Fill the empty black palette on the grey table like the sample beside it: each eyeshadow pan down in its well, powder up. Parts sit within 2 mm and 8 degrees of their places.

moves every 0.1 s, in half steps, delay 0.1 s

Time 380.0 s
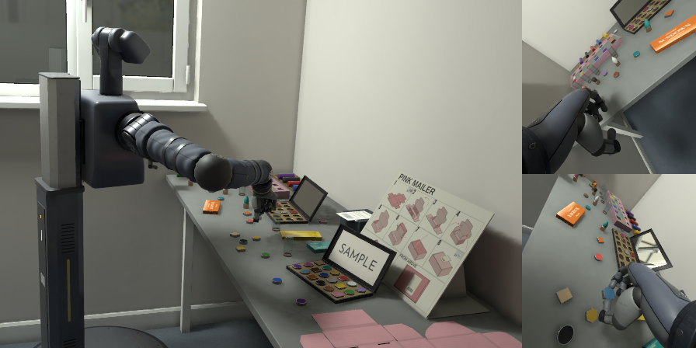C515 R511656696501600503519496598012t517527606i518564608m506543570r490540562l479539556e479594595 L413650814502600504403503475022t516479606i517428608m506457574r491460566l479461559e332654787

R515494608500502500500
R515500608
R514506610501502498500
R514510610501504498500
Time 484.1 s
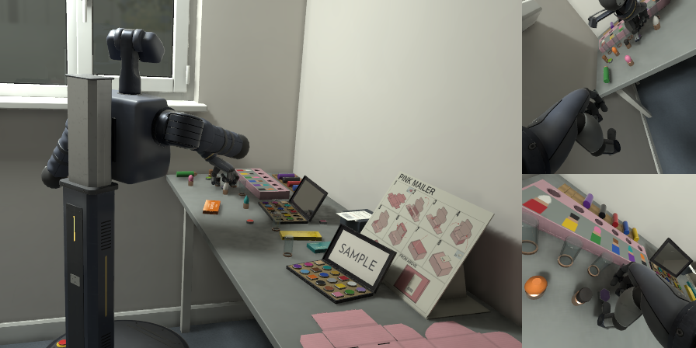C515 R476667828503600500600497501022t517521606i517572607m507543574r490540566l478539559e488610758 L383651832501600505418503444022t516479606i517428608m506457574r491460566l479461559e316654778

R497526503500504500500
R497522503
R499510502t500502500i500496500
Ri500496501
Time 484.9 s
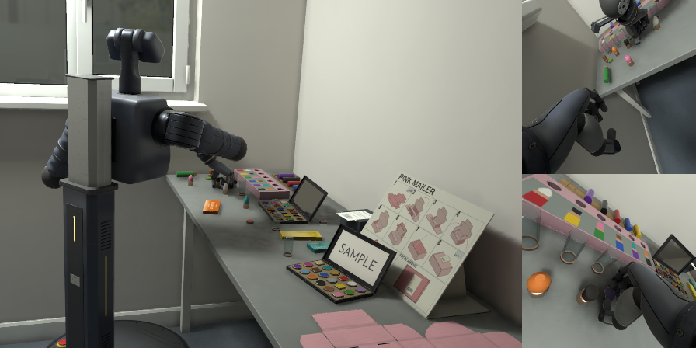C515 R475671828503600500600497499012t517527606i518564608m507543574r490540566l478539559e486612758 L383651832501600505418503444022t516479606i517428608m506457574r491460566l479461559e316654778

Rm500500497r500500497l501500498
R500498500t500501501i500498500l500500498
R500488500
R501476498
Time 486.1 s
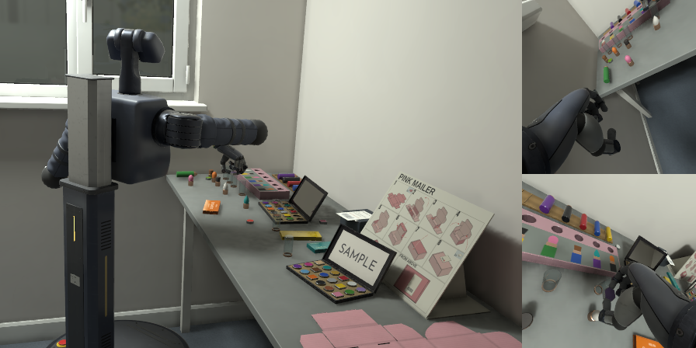C515 R487650810504600501599496484012t517527607i518564608m507543571r491540563l479539557e503595750 L383650832501600505418503444022t516479606i517428608m506457574r491460566l479461559e316654779

R565498409497532500500e554440443 Le502504501
R568506408499532502500e547448443
R570512410499530502500e549466431
R570518410499526502500e547492427 Le497500500
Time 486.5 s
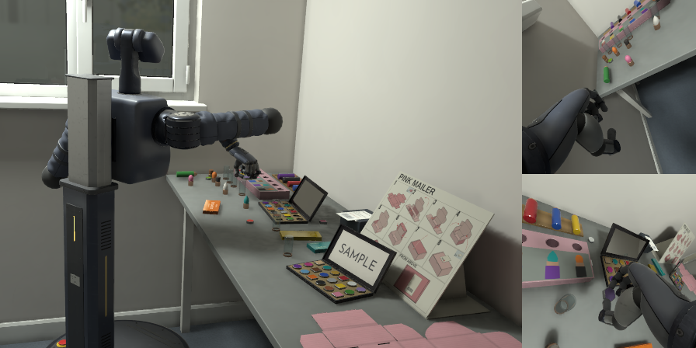C515 R501650791503600499593497463012t517527607i518564608m507543571r491540563l479539557e515582738 L383650832501600505418503444022t516479606i517428608m506457574r491460566l479461559e317654778

R567524413497520500500e545508423
R567524416498516499500e542506417
R569528414498514499500e537510414
R572524417500512500500e533510410
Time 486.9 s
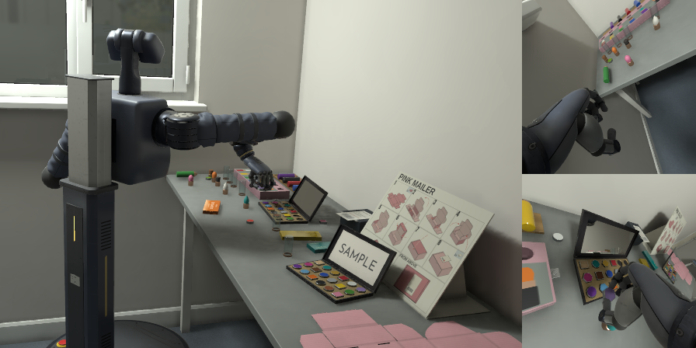C515 R515655772503600499586497450012t517527607i518564608m507543571r491540563l479539557e524582721 L383651832501600505418503444022t516479606i517428608m506457574r491460566l479461559e316654779

R570524415500510500500e527506407
R570520415500510500500e520502409
R572514417498512499500e514502410
R573506418498514499500e509500410
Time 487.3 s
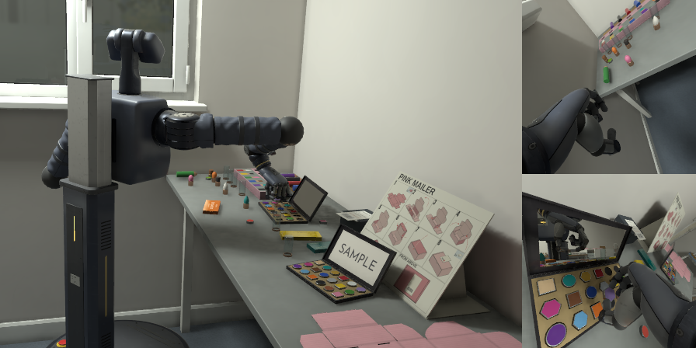C515 R530660754503600499582497443012t517527607i518564608m507543571r491540563l479539557e530583701 L383650832501600505418503444022t516479606i517428608m506457574r491460566l479461559e316654779

R573496418500520500500e503498410
R569492422500524500500e499498425
R550514445498518499500
R529536472498512499500t500501499m500500499r499501499l500500499
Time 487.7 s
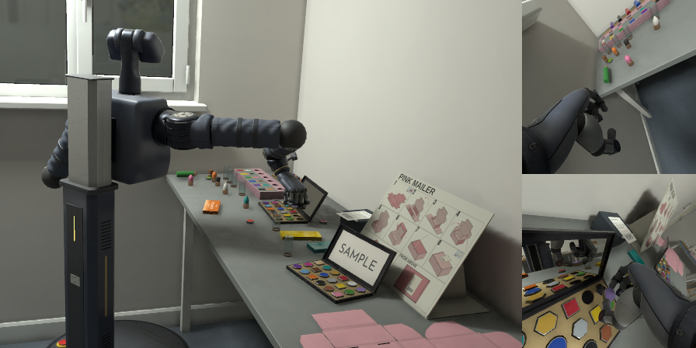C515 R545660737502600498573497431012t517527607i518564608m507543571r491540563l479539557e531583683 L383650832501600505418503444022t516479606i517428608m506457574r491460566l479461559e316654779

R514536493
R507522504
R502510504
hold
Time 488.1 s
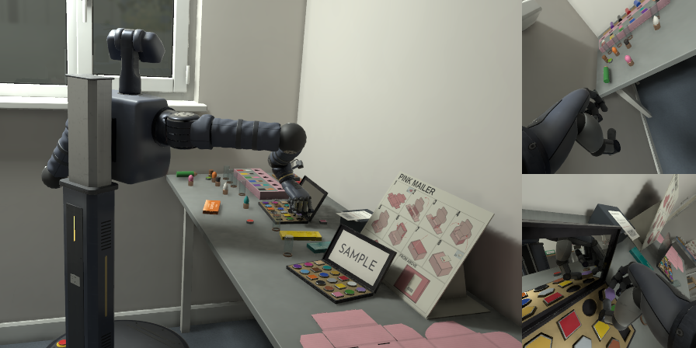C515 R548666735503600497570496429012t517527607i518564608m507543570r490541562l478540556e531585682 L383651832501600505418503444022t516479606i517428608m506457574r491460566l479461559e316654778

hold
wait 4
R503504500
R504508501500502500500
R503510503
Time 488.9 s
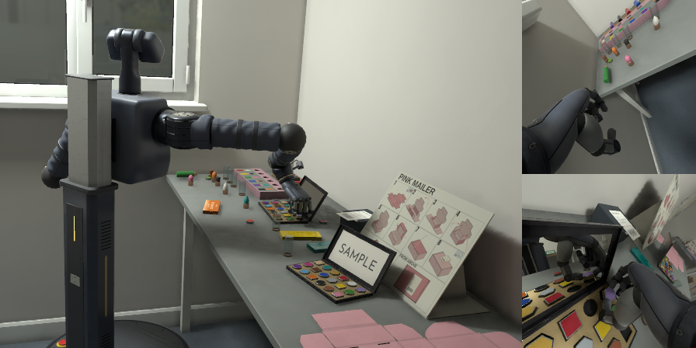C515 R548667735503600497570496429012t517527607i518564608m507543570r490541562l478540556e531586683 L383650832501600505418503444022t516479606i517428608m506457574r491460566l479461559e316654779

R502508501
hold
hold
hold
Ri500499500
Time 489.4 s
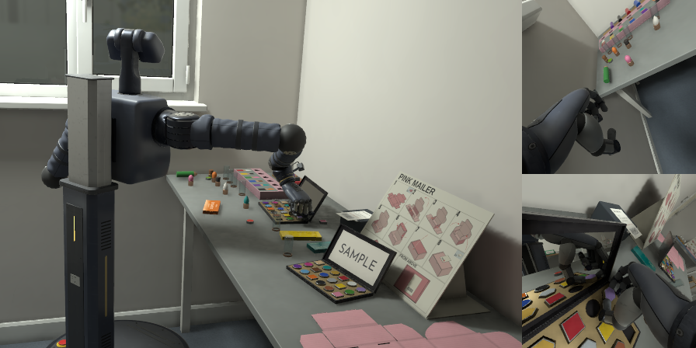C515 R548668736503600497570496428012t517527607i518564608m507543570r490541562l478540556e531586683 L383650832501600505418503444022t516479606i517428608m506457574r491460566l479461559e316654779

Ri500499500
Rt500498500i500502500
Rt500496501i500503500
Rt500495501i500504499
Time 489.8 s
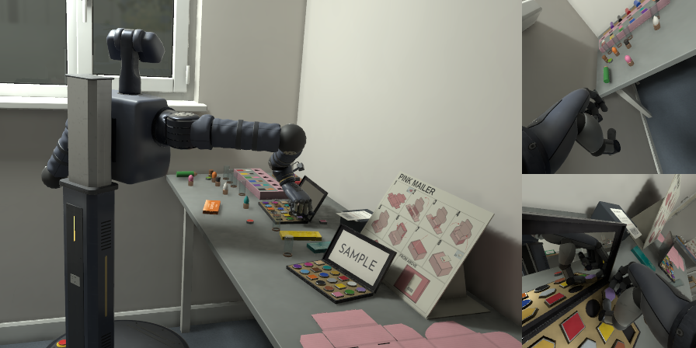C515 R548668736503600497570496429013t517526606i517565609m507543570r490541562l478540556e531586683 L383650832501600505418503444022t516479606i517428608m506457574r491460566l479461559e316654779

Rt499496500i499506500m500500501r500500501l500500501
Rm500500502r500500502l500500502
Ri499502500m500500503
R500498500r500500502
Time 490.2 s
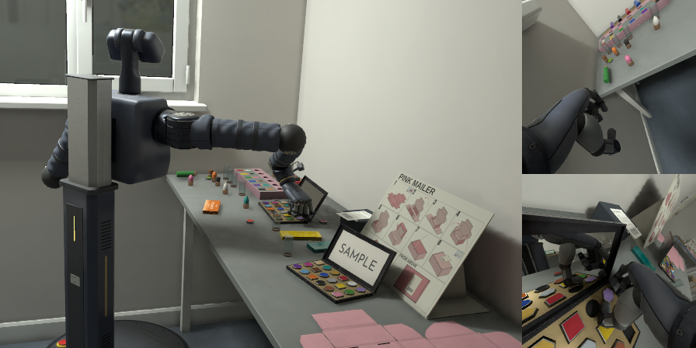C515 R549668736503600497570496429021t517522607i517571608m507543572r490541564l478540558e531586683 L383650832501600505418503444022t516479606i517428608m506457574r491460566l479461559e316654779

R500496500i500500499m500500502r500500502l501500501
R499492502
R499486502t500501500l501500501
R499472502
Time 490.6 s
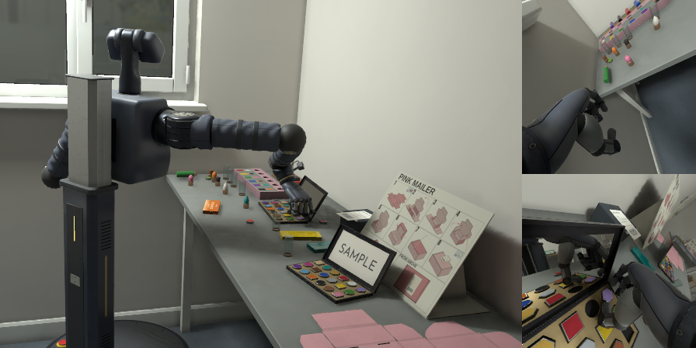C515 R548667736503600497570496429021t516521607i517571607m507543574r490541566l479539559e531586683 L383651832501600505418503444022t516479606i517428608m506457574r491460566l479461559e316654779

R500456503500498500500
R500442513499492502500e498474499
R501430533496484505500
R500428555493474505500
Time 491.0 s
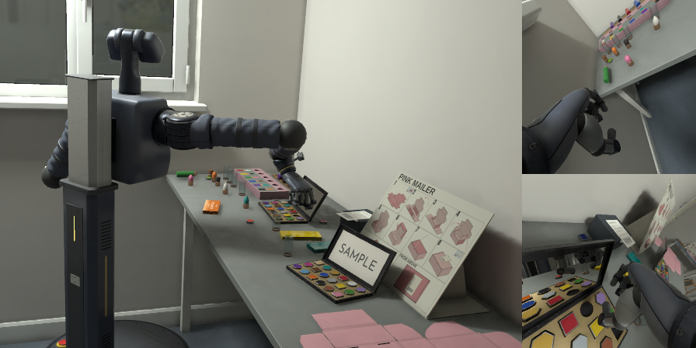C515 R548657738502600497573496431020t517522607i517571607m507543574r490541566l479539559e531583682 L383650832501600505418503444022t516479606i517428608m506457574r491460566l479461559e316654779

R500432574492468506500
R504436585491466508500
R507436590489466506500
R510438590489466504500e490468570
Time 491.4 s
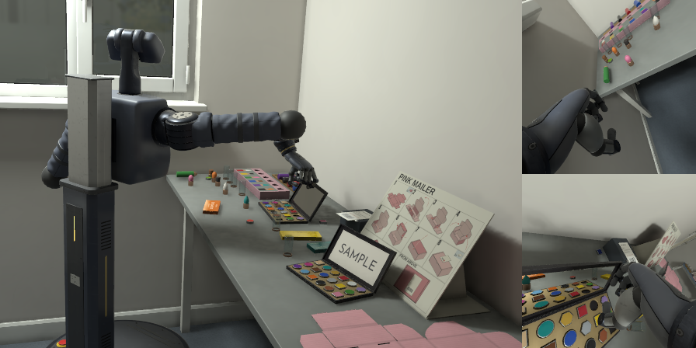C515 R549642753498600490587497450020t517522607i517571607m507543574r490541566l479539559e531577691 L383650832501600505418503444022t516479606i517428608m506457574r491460566l479461559e316654779

R512438590489466504500e485466569
R518438589489466504500e481466568
R522438591490466502500e477470570
R525440590490464502500e474474570
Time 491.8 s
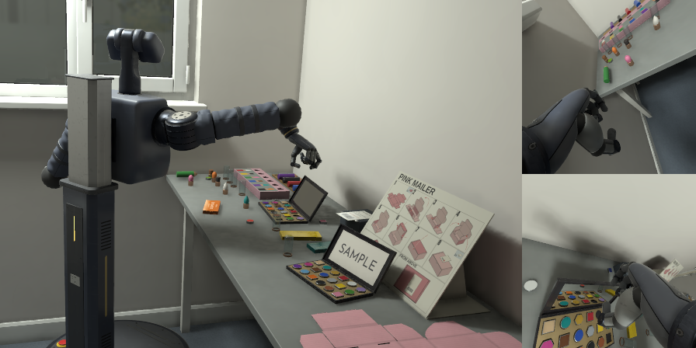C515 R552629773499598482596497474020t517522607i517571607m507543574r490541566l479539559e528570706 L383650832501600505418503444022t516479606i517428608m506457574r491460566l479461559e316654779

R527440589489464501500
R526436586487464500500
R522434585487466500500
R515448574490470499500
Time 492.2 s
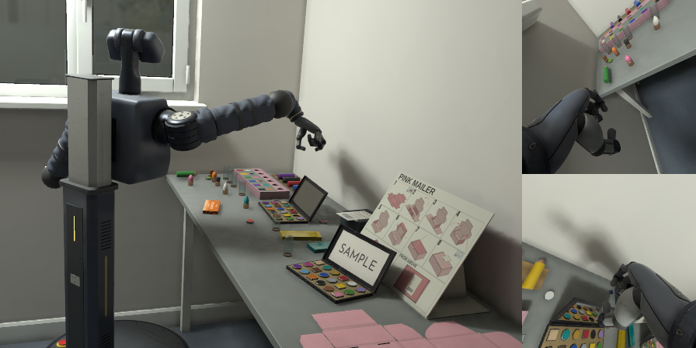C515 R558615791503596473600497500020t517522607i517571607m507543574r490541566l479539559e521565722 L383650832501600505418503444022t516479606i517428608m506457574r491460566l479461559e316654779

R510476556494476498500
R505498534497484497500
R504504514498492499500
hold
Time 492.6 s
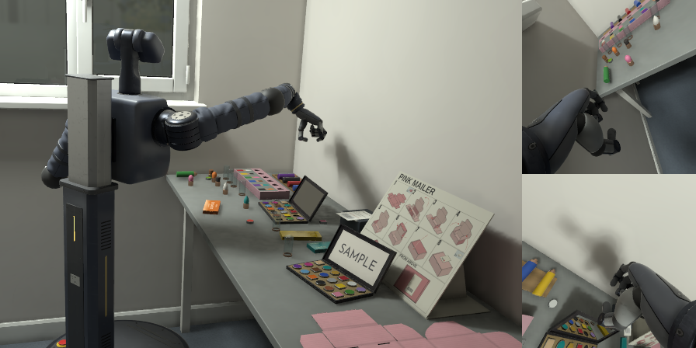C515 R560610801508595469599497516020t517522607i517571607m507543574r490541566l479539559e515564733 L383651832501600505418503444022t516479606i517428608m506457574r491460566l479461559e316654779

hold
hold
hold
R500500500e504512498
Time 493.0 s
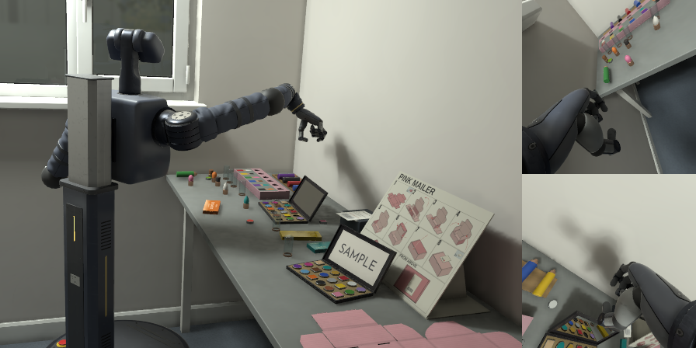C515 R560610802508595469599497516020t517522607i517571607m507543574r490541566l479539559e515565733 L383651832501600505418503444022t516479606i517428608m506457574r491460566l479461559e316654779

Re508526499
Re508528499
Re507528498
hold
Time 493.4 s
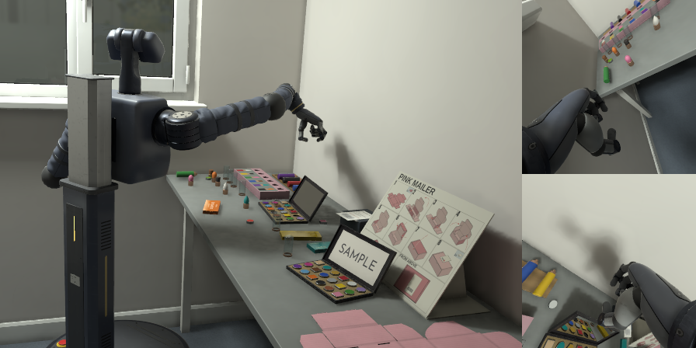C515 R560610802508595469599497516020t517522607i517571607m507543574r490541566l479539559e516569733 L383650832501600505418503444022t516479606i517428608m506457574r491460566l479461559e316654778

hold
hold
R499518502500502500500t500499500i500501500
R499542504497504500500
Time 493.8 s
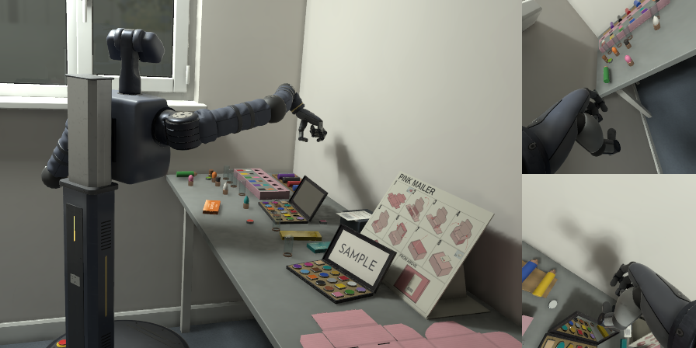C515 R560611802508595469599496516020t517522607i517571607m507543574r490541566l479539559e517571733 L383651832501600505418503444022t516479606i517428608m506457574r491460566l479461559e316654779

R499574507496504499500
R497596510494502498500
R494604513493496499500
R494604516493492499500
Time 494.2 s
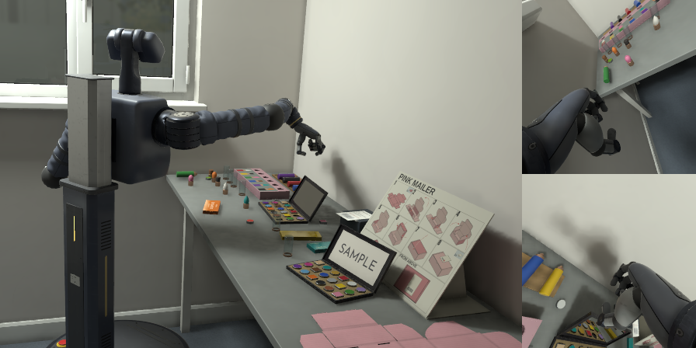C515 R560627803508593465599496514021t516521607i517572607m507543574r490541566l479539559e516578736 L383651832501600505418503444022t516479606i517428608m506457574r491460566l479461559e316654779

R501604514491492498500
R506604511491494498500e474554533
R503600497491492498500e487548512
R493594478491490498500e506542487
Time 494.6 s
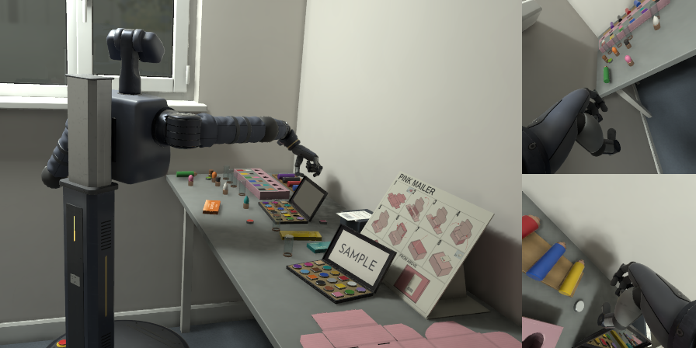C515 R560650806511591460598497519021t516521607i517572607m507543574r490541566l479539559e512590742 L383650832501600505418503444022t516479606i517428608m506457574r491460566l479461559e316654778

R486578467494492498500e518530473
R482556469497494497500
R486536480
R491522489499498502500
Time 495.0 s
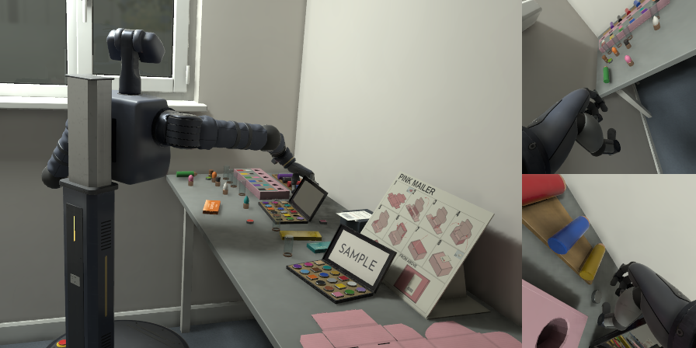C515 R557665800515589457597496525021t516521607i517572607m507543574r490541566l479539559e514597738 L383650832501600505418503444022t516479606i517428608m506457574r491460566l479461559e316654779

hold
hold
R500498500
hold
hold
